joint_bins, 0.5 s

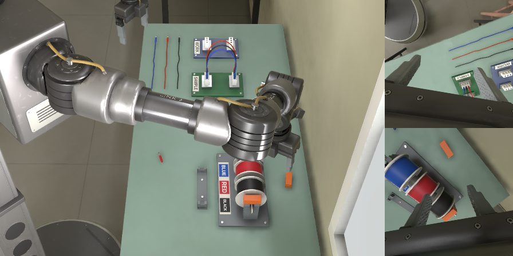R joints 85 64 -105 91 -67 -7 -77, 489 -515 171, 9 -4 -99, 24 -97 6, 66. L joints 98 15 -112 96 -70 6 93, 522 123 241, 0 0 -100, 98 21 0, 100. Torso joints 854. Base. Camera -338 -1051 1358, 47 49 -74, 72 -69 0

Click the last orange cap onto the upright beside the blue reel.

121 107 136 100 130 120 194 154 127 128 128 128 129 127 128 233 130 128 128 128
